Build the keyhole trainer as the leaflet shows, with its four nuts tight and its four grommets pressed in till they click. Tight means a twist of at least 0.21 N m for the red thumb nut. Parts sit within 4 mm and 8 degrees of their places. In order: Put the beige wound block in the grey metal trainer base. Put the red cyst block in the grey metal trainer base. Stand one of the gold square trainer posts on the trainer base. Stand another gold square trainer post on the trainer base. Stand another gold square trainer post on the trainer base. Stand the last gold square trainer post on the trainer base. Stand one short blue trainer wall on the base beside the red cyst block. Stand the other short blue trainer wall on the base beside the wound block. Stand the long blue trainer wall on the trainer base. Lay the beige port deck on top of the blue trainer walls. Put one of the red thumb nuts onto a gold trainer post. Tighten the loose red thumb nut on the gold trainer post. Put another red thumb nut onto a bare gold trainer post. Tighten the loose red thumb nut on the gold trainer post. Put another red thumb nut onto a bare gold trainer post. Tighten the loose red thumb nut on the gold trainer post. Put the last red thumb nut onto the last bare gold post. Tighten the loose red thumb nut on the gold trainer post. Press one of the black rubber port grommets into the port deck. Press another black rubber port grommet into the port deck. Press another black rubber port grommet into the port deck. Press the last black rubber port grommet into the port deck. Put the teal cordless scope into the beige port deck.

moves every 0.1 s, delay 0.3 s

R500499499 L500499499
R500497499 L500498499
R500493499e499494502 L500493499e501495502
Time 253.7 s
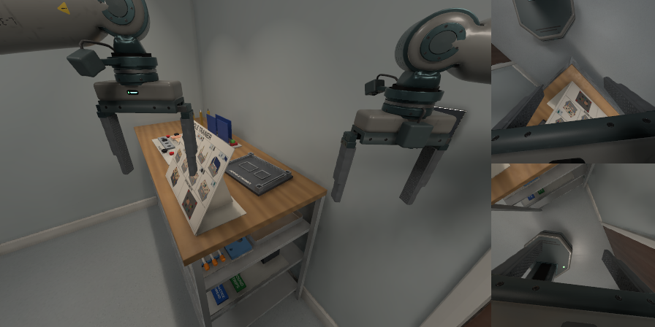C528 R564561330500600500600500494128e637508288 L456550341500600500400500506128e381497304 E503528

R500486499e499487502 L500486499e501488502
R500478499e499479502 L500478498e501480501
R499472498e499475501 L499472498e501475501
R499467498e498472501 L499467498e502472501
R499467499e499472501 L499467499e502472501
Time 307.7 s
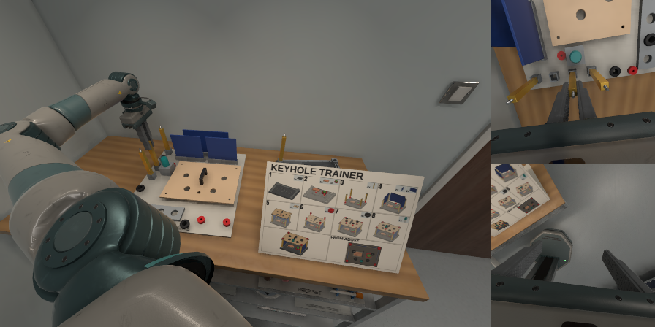C541 R616555259500600500567500426128e638503178 L398620422500600500488500401015e376563340 E547541

L513449496e504479508
L525450494500499500500e506477511
L543459491
L557469489500499500500
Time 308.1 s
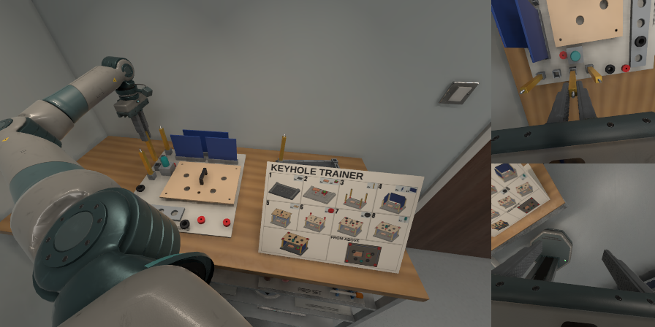C541 R616555259500600500567500426128e638503178 L399607422500600500488500401015e376559342 E547541

L567481487
L571489485499499500500
L573494485
L574498485
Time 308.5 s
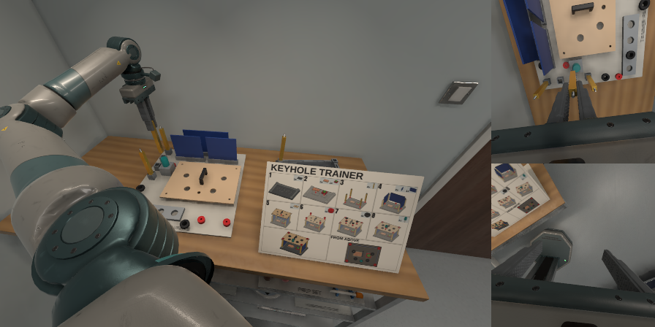C541 R616555259500600500567500426128e638503178 L415596419499600500489500401015e379555346 E547541

L574500485500499499500
L575501484
L575502484500498499500
L575503484
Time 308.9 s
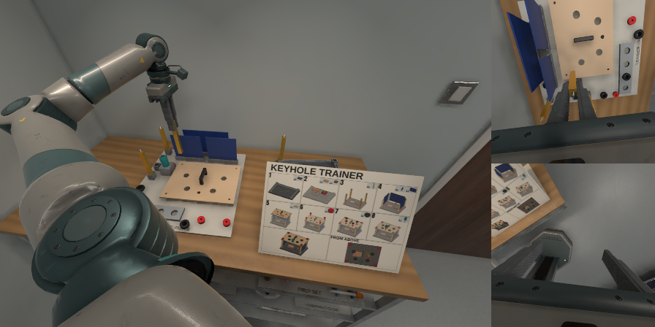C541 R616555259500600500567500426128e638503178 L438595415499600500490500401015e385553353 E547541

L574504485
L574505485
L574505485500499500500
L574505485e548495531
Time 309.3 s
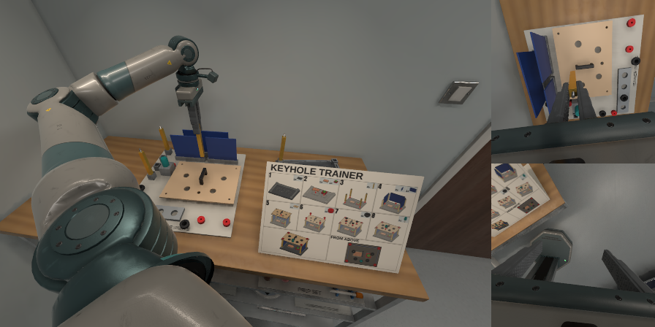C541 R616555259500600500567500426128e638503178 L462597411499600500491500400015e395552363 E547541

L574505485e551494530
L574505485500499499500
L574506485
L573506485
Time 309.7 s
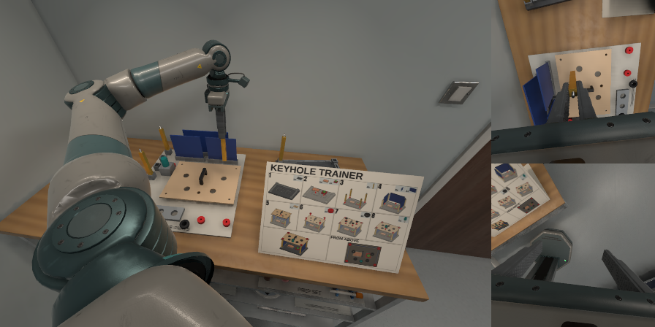C541 R616556259500600500567500426128e638503178 L485599406499600500492500400015e410550373 E547541

L573506485500499499500
L574506485
L574506485501498500500
L574506485
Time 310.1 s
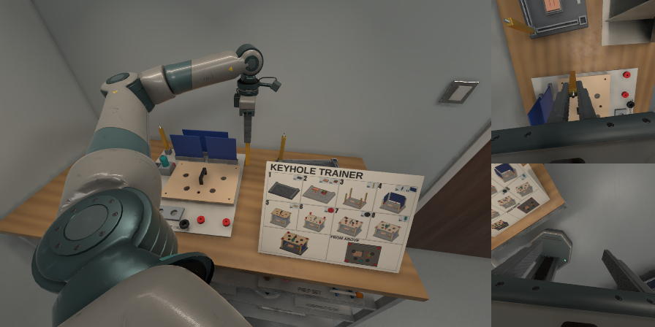C541 R616555259500600500567500426128e637503178 L509601402499600499493499400015e428549381 E547541

L574507485e571499511
L574507484500499499500e570498507
L573507485e570498503
L573506485
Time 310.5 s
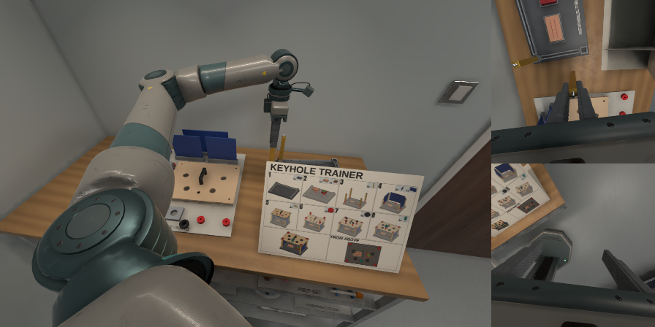C541 R616555259500600500567500426128e637503178 L532604398499600500495500400015e450549386 E547541

L573506485501499499500
L574505485
L573507485
L573507486501499500500
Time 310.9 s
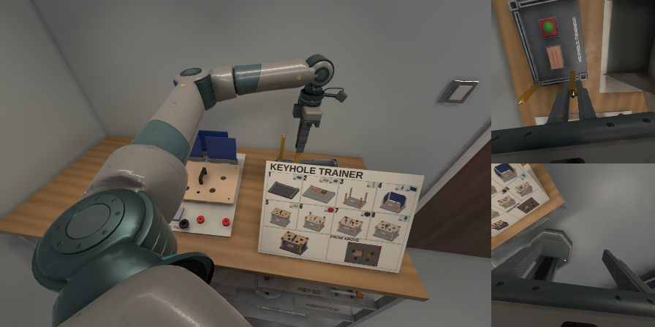C541 R616554259500600500567500426128e637503177 L556605393499600499496499400015e472548386 E547541

L573507486
L573507486501499499500
L570507486
L565509487
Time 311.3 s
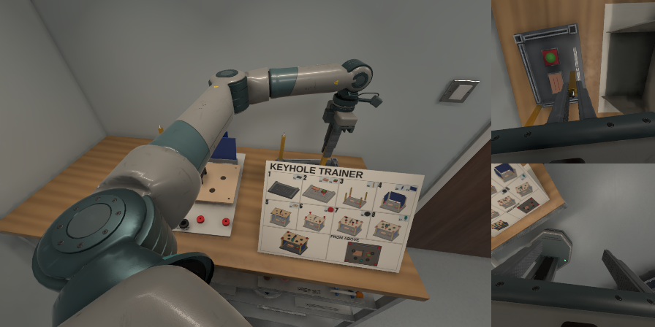C541 R616554259500600500567500426128e637503177 L579608389499600499497499400015e495548382 E547541

L552512490
L537514493
L520511496
hold
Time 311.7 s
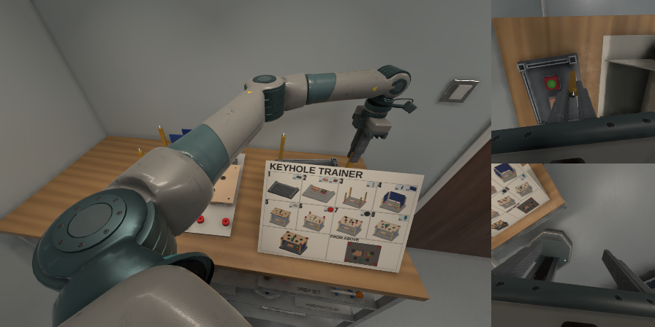C541 R615554259500600500567500426128e636503178 L601611385499600499497499400015e517549372 E547541

hold
hold
hold
hold
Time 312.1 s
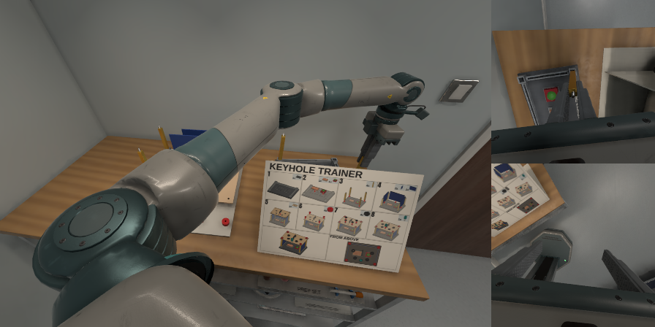C541 R615554259500600500567500426128e636503177 L606614384500600500497500400015e522551369 E547541

hold
hold
L498499500
L497499500
hold
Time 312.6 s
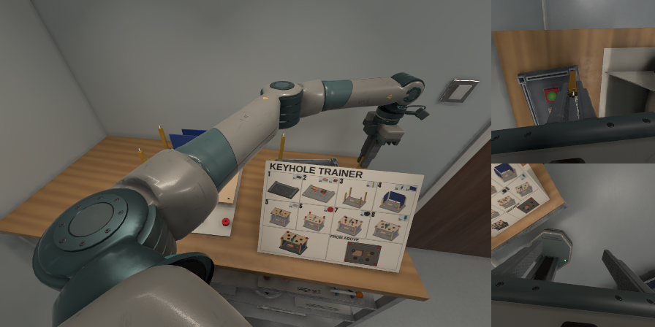C541 R616554259500600500567500426128e636503177 L606614384500600500497500400015e522551369 E547541

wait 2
L499500500
L499501500
L499503500
L499504500
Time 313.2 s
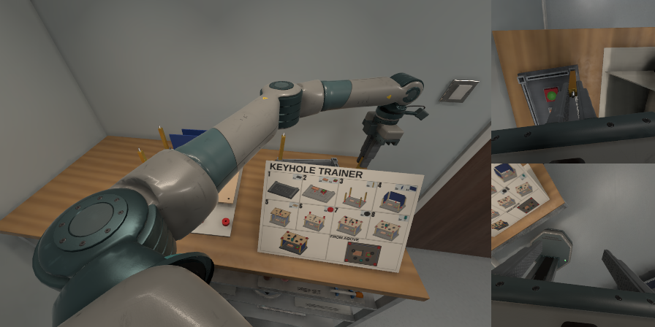C541 R616554259500600500567500426128e636503177 L606614384500600500497500400015e522551369 E547541

L498506500
L498507499
L498511499
L499514499
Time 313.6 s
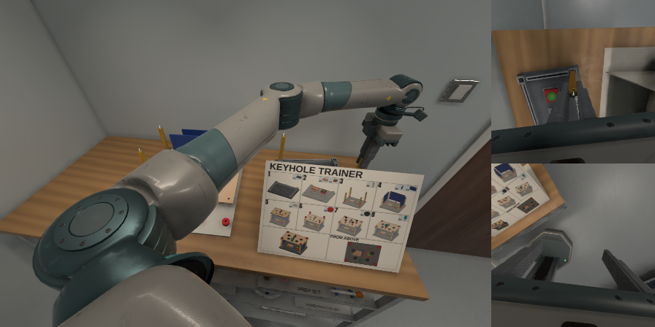C541 R616554259500600500567500426128e636503177 L606616384500600500497500400015e522552369 E547541

L499514500
L499510500
hold
hold
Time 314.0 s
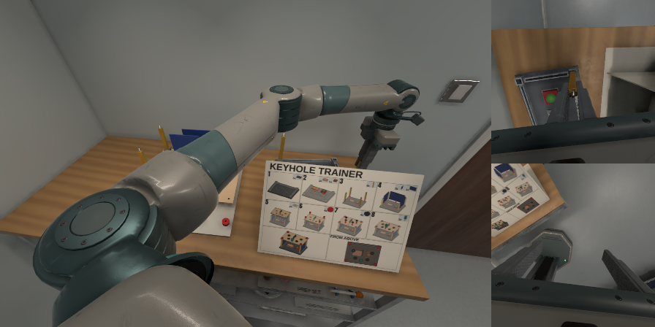C541 R616554259500600500567500426128e636503178 L606620384500600500497500400015e522554369 E547541

hold
L498499499500500500517
hold
hold
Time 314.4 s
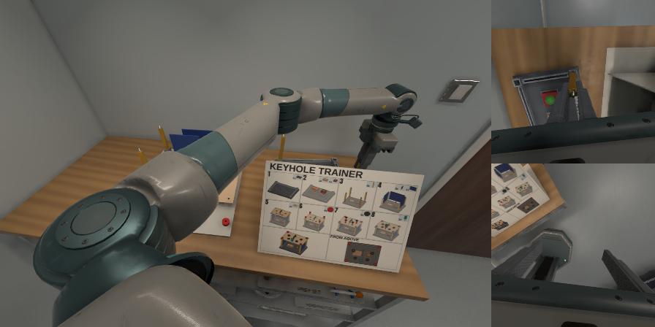C541 R616554259500600500567500426128e636503178 L606622384500600500497500400015e522555369 E547541

hold
hold
L499499500
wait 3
Re503497502 L498490499
L498480499
L495470500
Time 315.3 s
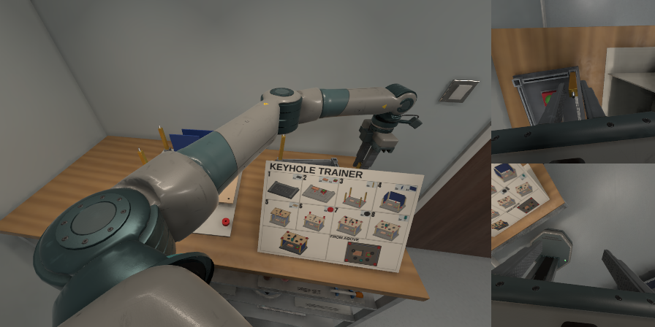C541 R616554259500600500567500426128e636503177 L606622384499600500497500400032e522555369 E547541

L490467502
L475470508
L459476513
L444482518
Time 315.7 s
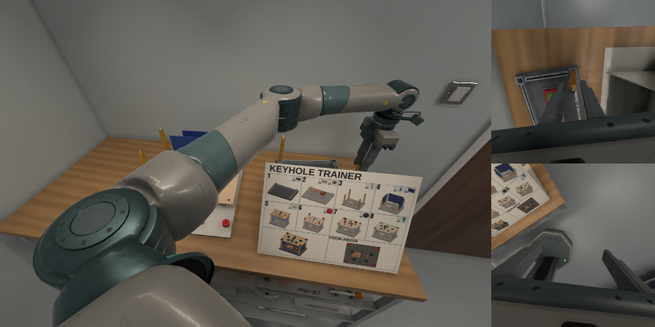C541 R615556259500600500567500426128e637504178 L605616384500600500497500400032e521552370 E547541

L435486521
L430490522499501500500
L428492522499501500503
L428493521
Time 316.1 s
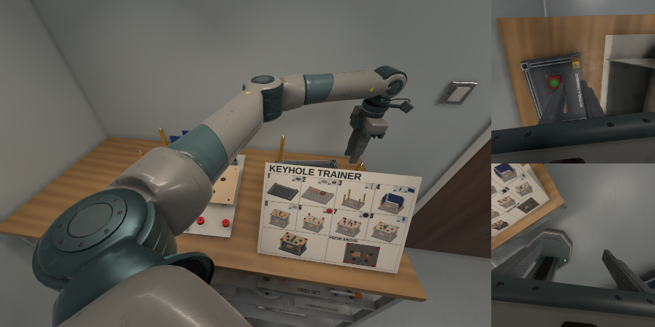C541 R615556259500600500567501426128e637504177 L591610389500600500497500400032e506549378 E547541

L428494521499501500500
L428495522
L428496522500501501500
L428496522500501501500
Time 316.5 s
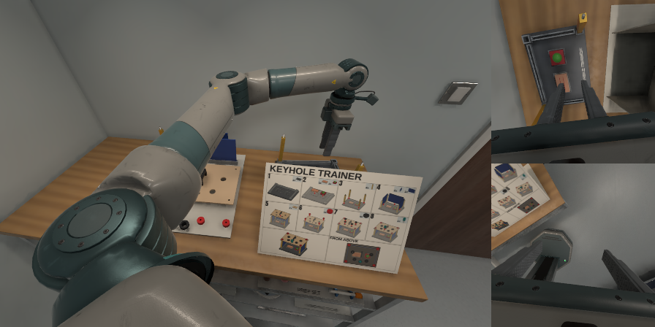C541 R616556259500600500567500426128e637504177 L568608397501600500496500400035e484549385 E547541

L428496521500501501500
L429497521
L429497521499501501500
L429497522e444498493
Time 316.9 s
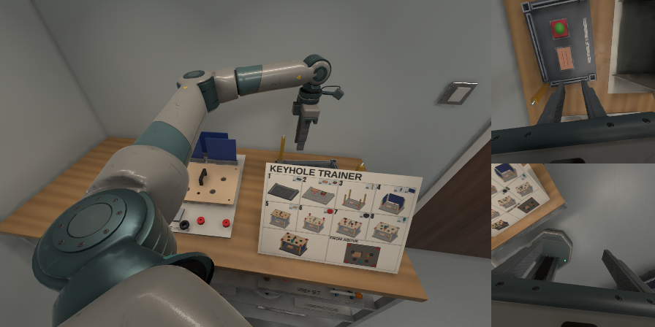C541 R616556259500600500567500426128e637504177 L546606404500600500495500400035e463550387 E547541

L429497522500502500500
L429497522
L429498521
L429498521500501501500
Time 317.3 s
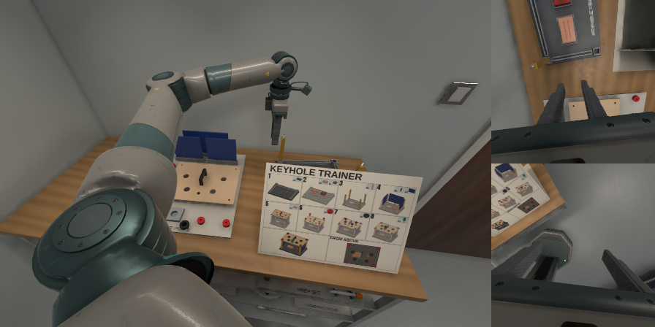C541 R616556259500600500567500426128e637504177 L523606412500600500494500400035e443550385 E547541

L429498521
L429498522500501501500
L429498522
L428498521500501500500
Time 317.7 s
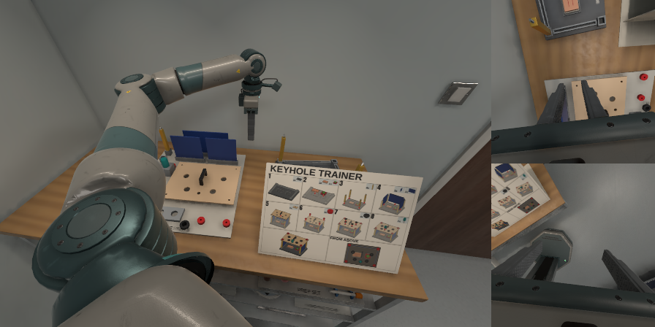C541 R616556259500600500567500426128e638504177 L501606419500600500492500400035e426550380 E547541

L428499521500501500500
L429499521
L429499521500501501500
L430499521
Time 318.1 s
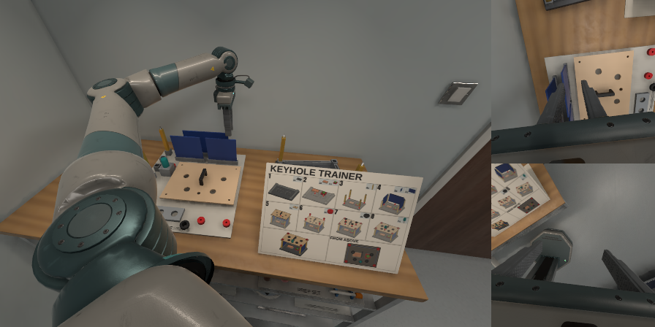C541 R616556259500600500567500426128e638504177 L478606427501600499491499400035e412551374 E547541

L430499521501502501500
L429500521
L429500521
L429500521
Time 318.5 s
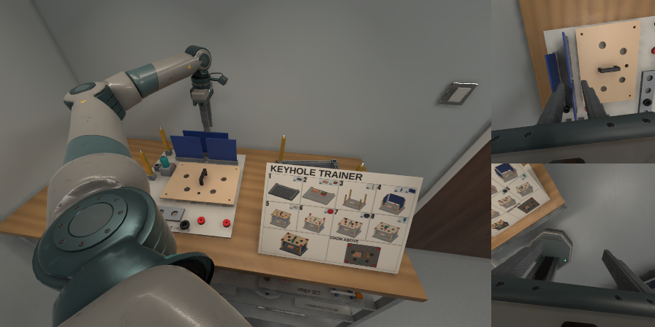C541 R616556259500600500567500426128e638504177 L456606434500600499490499401035e404552369 E547541

L429500521500501500500
L429501521
L429502521
L431503520
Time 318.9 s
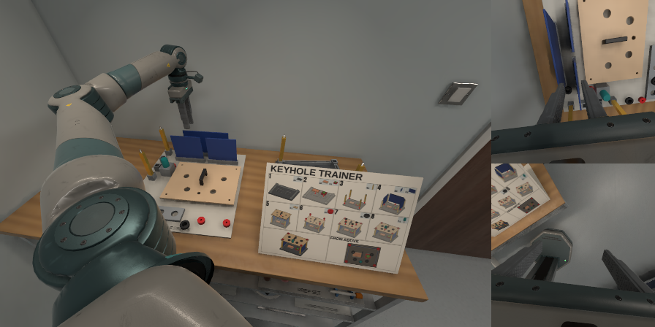C541 R616556259500600500567500426128e638504178 L434606442501600499489499401035e399552365 E547541

L436504519
L447505516
L460506512
L475504507
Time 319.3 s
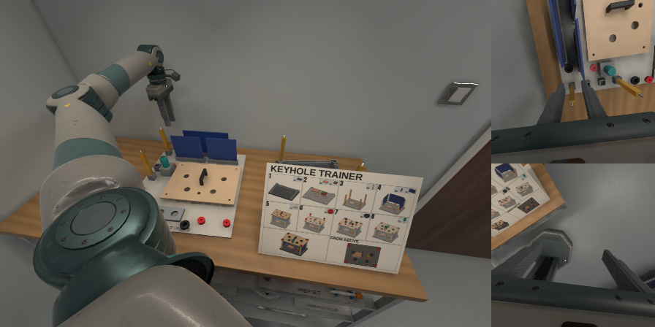C541 R616556259500600500567500426128e638504177 L412607449501600499488499401035e400552366 E547541

hold
L495500500
L499499499501500501500
hold
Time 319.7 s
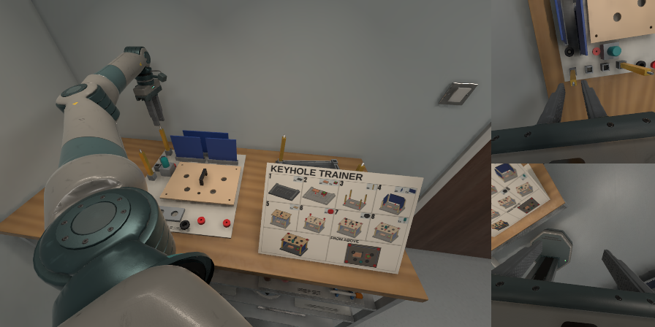C541 R616556259500600500567500426128e638504177 L401609452501600499488499401035e403552368 E547541

hold
L501504498
L502511497501500501500
L502522496
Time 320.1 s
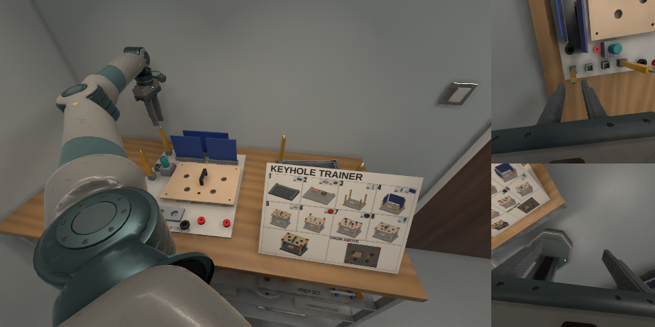C541 R616556259500600500567500426128e638504177 L401610452500600499488500401035e402552368 E547541

L501530497
L500531497
L500527498
L500520498
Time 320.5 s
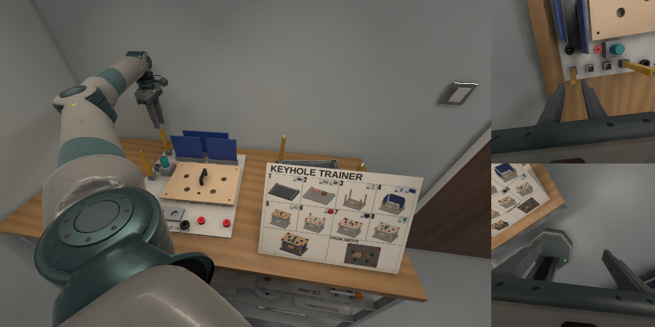C541 R616556259500600500567500426128e638504177 L401616452499600500488500401035e400553367 E547541

L500515499
L500509498
L500505499
hold
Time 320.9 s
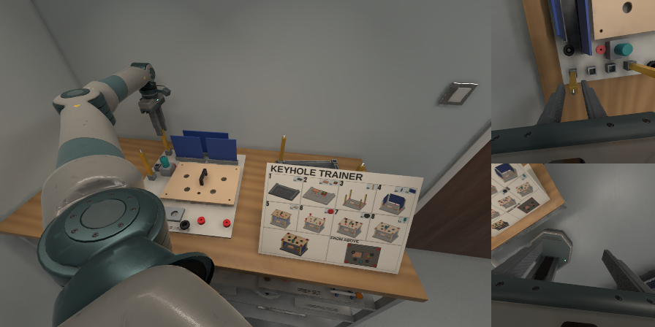C541 R616556259500600500567500426128e638504177 L401624452499600500488500401035e400554366 E547541

hold
L500499498
L500499498500500500465
hold
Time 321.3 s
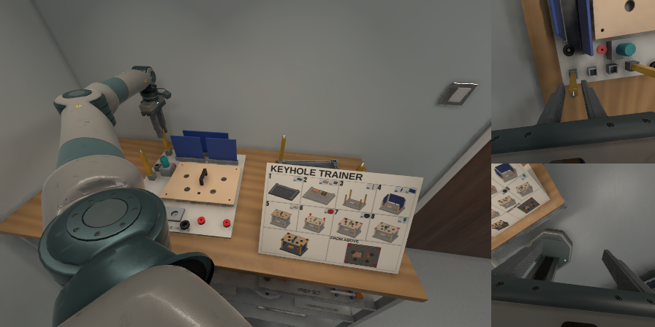C541 R616556259500600500567500426128e638504177 L401625452499600500488500401035e400555366 E547541

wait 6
L501498497
hold
hold
L501498498
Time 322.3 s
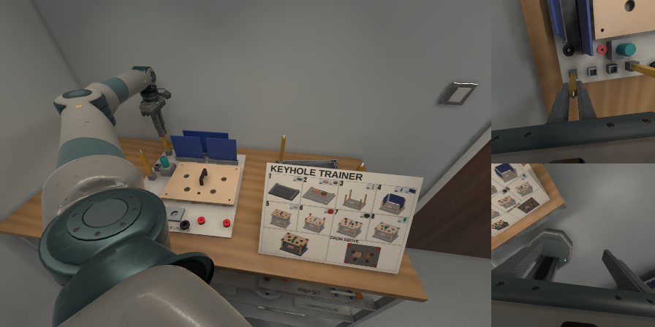C541 R616556259500600500567500426128e638504177 L401625452499600500488500401015e400555366 E547541

hold
hold
L500490498
L500481498
L500473498
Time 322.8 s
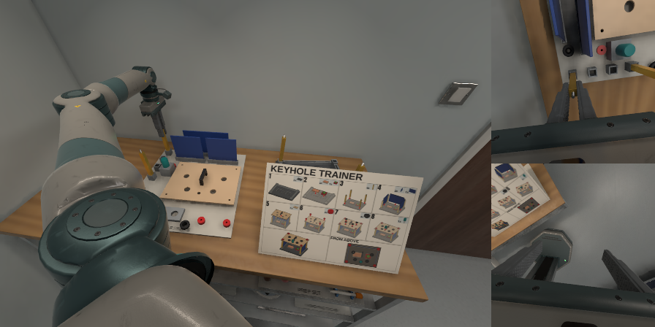C541 R616556259500600500567500426128e638504177 L402625452499600500488500401015e400555366 E547541

L500468497
L500461494
L501455488
L505454475
